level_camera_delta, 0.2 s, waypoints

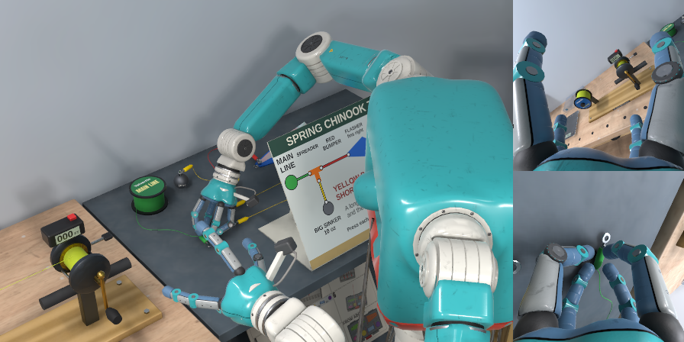R -144 1241 1532, -33 80 -51, -90 -42 -7, 18, tips 0 -16 122, 16 0 122, 0 16 122, -16 0 122. L -88 827 941, -64 7 76, 76 -5 64, 126, tips 0 73 123, 73 0 123, 0 -73 123, -73 0 123. Base. Camera 1258, -1 57 82, 100 3 0

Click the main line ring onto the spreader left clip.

R499493500513506484504t500497501i501500500m500501500r494500501 L500500500500500500500 B500500500
